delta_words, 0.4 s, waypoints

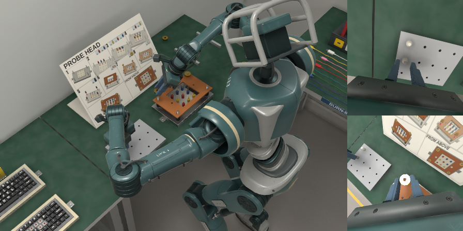R -69 1240 1122, -52 85 -7, -13 0 99, 27. L -203 1304 881, 0 100 0, 68 0 74, 28. Base. Camera 1357, -1 78 62, 100 1 0

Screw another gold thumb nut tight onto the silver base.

R right 1 down 25 close 27 L right 0 tipaway 0 B500500500
